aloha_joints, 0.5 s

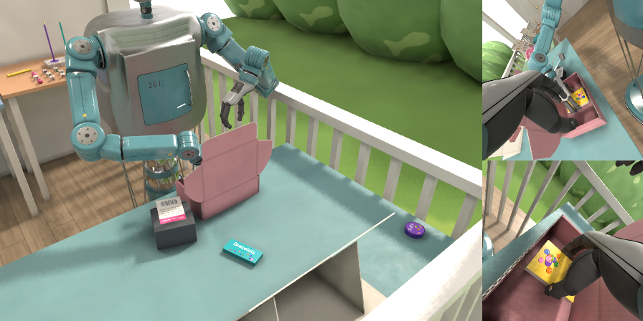R joints 58 25 -77 91 75 -54 -33, 417 0 811, -1 0 -100, 1 100 0, 70, tips 14 6 124, 21 90 126, 5 91 125. L joints 39 31 -25 128 73 -98 -18, 371 119 990, 0 0 -100, -17 99 0, 46, tips 15 -16 124, 21 -77 125, 4 -77 125. Torso joints 318. Base. Camera 1350 -615 1628, -66 51 -55, 62 78 -2
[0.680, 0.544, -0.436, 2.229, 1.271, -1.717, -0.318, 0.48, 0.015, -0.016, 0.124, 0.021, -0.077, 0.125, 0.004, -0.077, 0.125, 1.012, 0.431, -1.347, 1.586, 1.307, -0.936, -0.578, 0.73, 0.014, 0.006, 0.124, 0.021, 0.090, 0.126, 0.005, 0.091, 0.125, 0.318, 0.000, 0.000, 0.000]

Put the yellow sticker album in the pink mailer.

[0.679, 0.544, -0.435, 2.229, 1.271, -1.716, -0.318, 0.48, 0.015, -0.017, 0.123, 0.021, -0.077, 0.125, 0.004, -0.078, 0.125, 0.960, 0.407, -1.359, 1.503, 1.295, -0.876, -0.651, 0.57, 0.015, 0.024, 0.124, 0.021, 0.078, 0.126, 0.005, 0.084, 0.125, 0.318, 0.000, 0.000, 0.000]
